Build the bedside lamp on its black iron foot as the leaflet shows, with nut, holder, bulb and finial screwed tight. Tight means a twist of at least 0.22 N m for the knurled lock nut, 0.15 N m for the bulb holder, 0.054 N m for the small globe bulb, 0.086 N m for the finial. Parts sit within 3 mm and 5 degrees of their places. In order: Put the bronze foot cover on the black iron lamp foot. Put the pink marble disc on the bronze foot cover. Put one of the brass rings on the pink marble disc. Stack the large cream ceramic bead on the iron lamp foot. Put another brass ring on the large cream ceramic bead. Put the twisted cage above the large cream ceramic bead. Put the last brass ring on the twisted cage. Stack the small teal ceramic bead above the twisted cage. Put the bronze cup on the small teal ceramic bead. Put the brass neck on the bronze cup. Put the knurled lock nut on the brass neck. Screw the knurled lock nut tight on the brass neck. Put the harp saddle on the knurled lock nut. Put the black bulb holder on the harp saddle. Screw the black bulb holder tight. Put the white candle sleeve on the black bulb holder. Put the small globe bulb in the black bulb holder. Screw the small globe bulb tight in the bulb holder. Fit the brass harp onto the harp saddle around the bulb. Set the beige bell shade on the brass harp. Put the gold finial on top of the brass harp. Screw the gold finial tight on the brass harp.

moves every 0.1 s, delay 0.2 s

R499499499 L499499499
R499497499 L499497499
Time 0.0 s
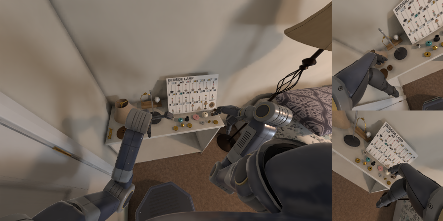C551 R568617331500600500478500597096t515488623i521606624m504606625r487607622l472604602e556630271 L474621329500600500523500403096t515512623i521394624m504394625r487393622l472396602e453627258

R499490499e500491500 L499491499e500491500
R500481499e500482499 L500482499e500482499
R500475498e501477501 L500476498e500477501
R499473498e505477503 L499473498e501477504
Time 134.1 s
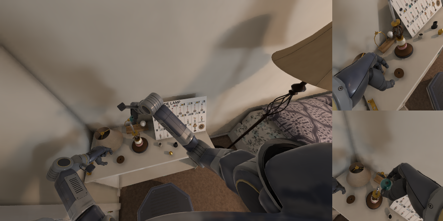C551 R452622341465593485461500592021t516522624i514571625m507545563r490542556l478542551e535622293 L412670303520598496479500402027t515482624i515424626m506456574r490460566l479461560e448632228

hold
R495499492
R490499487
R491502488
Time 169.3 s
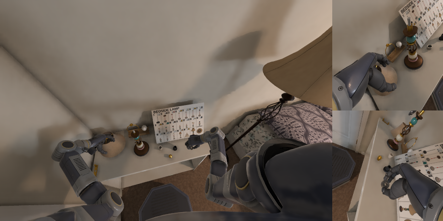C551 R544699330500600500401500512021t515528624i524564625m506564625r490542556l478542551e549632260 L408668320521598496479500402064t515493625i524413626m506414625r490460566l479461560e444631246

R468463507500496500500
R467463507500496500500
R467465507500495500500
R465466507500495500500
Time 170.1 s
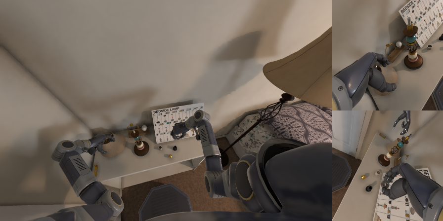C551 R516669337500600500400500499021t515528624i524564625m506564625r490542556l478542551e550631267 L408668320521598496479500402064t515493625i524413626m506414625r490460566l479461560e444631246

R459473504500492501500
R458476504500492501500
R457477503500492501500
R456479503500491501500
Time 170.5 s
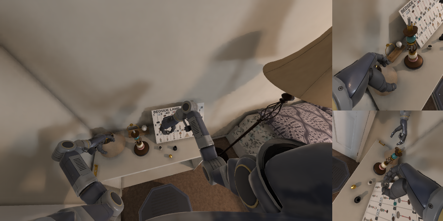C551 R498656339500600500401500488021t515528624i524564625m506564625r490542556l478542551e550629279 L408668320521598496479500402064t515493625i524413626m506414625r490460566l479461560e444631246

R455481502501490500500
R454483501501490500500
R453485501500490501500
R454487501500490501500
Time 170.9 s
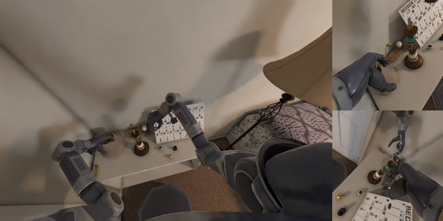C551 R481648341500600500403500476021t515528624i524564625m506564625r490542556l478542551e543622293 L408668319521598496479500402064t515493625i524413626m506414625r490460566l479461560e444631246

R457489500500490501500
R465493499500491501500
R475495498501494501500
R487497499501497501500
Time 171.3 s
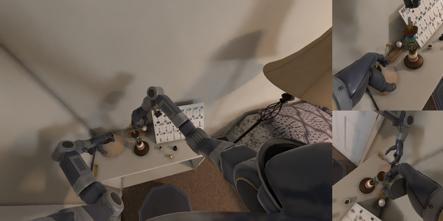C551 R458642342500600499409500459021t515528624i524564625m506564625r490542556l478542551e532613304 L408668319521598496479500402064t515493625i524413626m506414625r490460566l479461560e444631245

R496499499
hold
R502499499
hold
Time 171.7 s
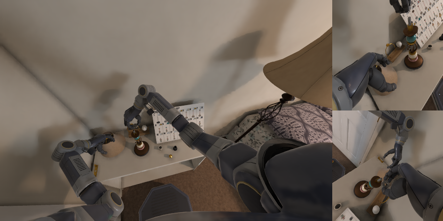C551 R451641342500600500411500454021t515528624i524564625m506564625r490542556l478542551e527608307 L408668319521598496479501402064t515493625i524413626m506414625r490460566l479461560e444631246

hold
hold
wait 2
R502499498
hold
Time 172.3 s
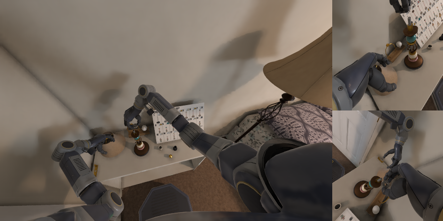C551 R451641342500600500411500454021t515528624i524564625m506564625r490542556l478542551e527609307 L408668319521598496479500402064t515493625i524413626m506414625r490460566l479461560e444631246

hold
hold
R498500492
R494501485
R494502485 L501499499
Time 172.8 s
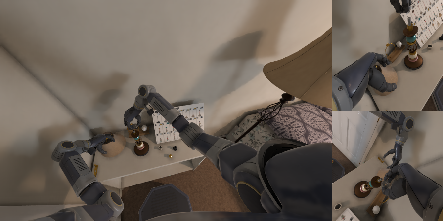C551 R451641341500600500411500454021t515528624i524564625m506564625r490542556l478542551e527609307 L408668319521598496479500402064t515493625i524413626m506414625r490460566l479461560e444631246

R497504490500499500500t500510498r500501500
R499506495
R501507498
R502507500
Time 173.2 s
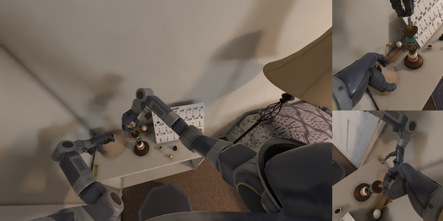C551 R448642337500600500411500454021t515528624i524564625m506564625r490542556l478542551e526611305 L408668319521598496479500402064t515493625i524413626m506414625r490460566l479461560e444631246

R502506500
R501504499
hold
hold
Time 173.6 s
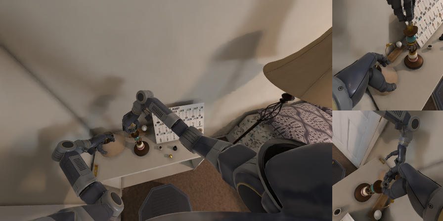C551 R448645336500600500412500453021t515528624i524564625m506564625r490543556l478542551e527611304 L408668319521598496479500402064t515493625i524413626m506414625r490460566l479461560e444631246

R501500499
hold
hold
hold
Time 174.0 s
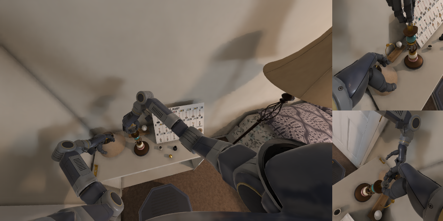C551 R448646336500600500412500453021t514528624i524564625m506564625r490543556l478542551e527612304 L408668319521598496479500402064t515493625i524413626m506414625r490460566l479461560e444631246

R501502499
R501506499
R501507499
R501505499
R501503499
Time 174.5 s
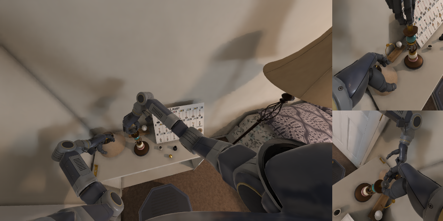C551 R448648336500600500412500453021t514528624i524564625m506564625r490543556l478542551e527612303 L408668319521598496479500402064t515493625i524413626m506414625r490460566l479461560e444631246

hold
R502500499
hold
R501500499500501500500
R501500499500507500500t502510497
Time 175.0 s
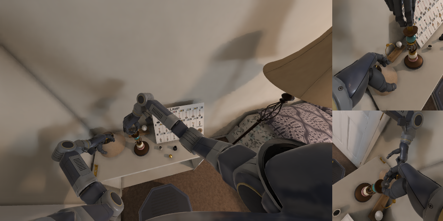C551 R448649336500600500412500453021t514528624i524564625m506565625r490543556l478542551e527612303 L408668319521598496479500402064t515493625i524413626m506414625r490460566l479461560e444631246

R502500499500513500500
R502500499500522500500
R502500499500531500500
R502500499501540500500
